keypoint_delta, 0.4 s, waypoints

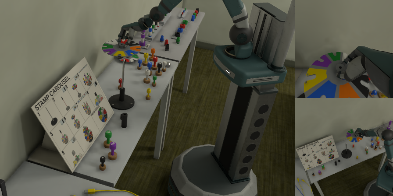R -58 819 1709, -34 87 -37, -74 0 67, 14, tips 16 25 124, 15 64 126, 7 45 63. Base. Camera 1071, 5 55 83, 100 -9 0

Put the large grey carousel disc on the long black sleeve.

R505451365517500495532500468t501510498i502489496m500500500 B500500500
